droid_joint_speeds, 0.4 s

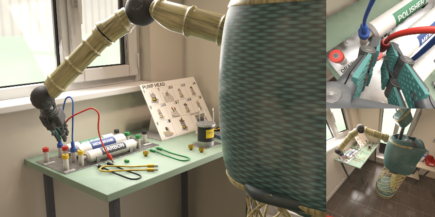R joints 110 -4 21 67 110 62 -55, 953 -137 903, 23 -60 -77, -93 -37 0, 13. Torso joints 691. Base. Camera -200 1024 1316, 49 -85 -19, -87 -50 -2

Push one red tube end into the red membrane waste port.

[-0.07, 0.00, 0.01, -0.05, -0.01, -0.02, 0.01, 1.00, 0.000, 0.000, 0.000, 0.000]
